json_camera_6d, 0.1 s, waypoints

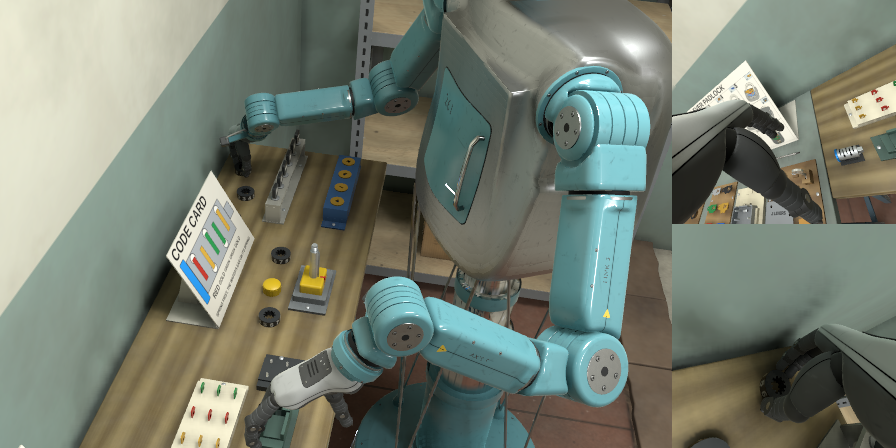R -220 -137 1769, -4 78 63, -41 -59 70, 40, tips 15 19 124, 21 74 125, 4 74 125. L -44 257 958, -5 78 63, 97 -11 21, 96, tips 15 12 123, 21 -106 124, 4 -106 125. Base. Camera 1833, 5 -78 -63
{"right": {"position": [-0.220, -0.137, 1.769], "rotation": [-0.911, 0.227, -0.344, -0.410, -0.588, 0.698], "gripper": 0.040, "thumb": [0.015, 0.019, 0.124], "index": [0.021, 0.074, 0.125], "middle": [0.004, 0.074, 0.125]}, "left": {"position": [-0.044, 0.257, 0.958], "rotation": [-0.236, -0.620, 0.748, 0.971, -0.113, 0.212], "gripper": 0.096, "thumb": [0.015, 0.012, 0.123], "index": [0.021, -0.106, 0.124], "middle": [0.004, -0.106, 0.125]}, "base": [0.000, 0.000, 0.000]}

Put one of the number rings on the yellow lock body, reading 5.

{"right": {"position": [-0.220, -0.136, 1.770], "rotation": [-0.907, 0.230, -0.352, -0.418, -0.587, 0.694], "gripper": 0.031, "thumb": [0.015, 0.023, 0.124], "index": [0.021, 0.069, 0.125], "middle": [0.004, 0.069, 0.125]}, "left": {"position": [-0.044, 0.257, 0.958], "rotation": [-0.236, -0.620, 0.748, 0.971, -0.113, 0.212], "gripper": 0.096, "thumb": [0.015, 0.012, 0.123], "index": [0.021, -0.106, 0.124], "middle": [0.004, -0.106, 0.125]}, "base": [-0.001, 0.000, 0.000]}
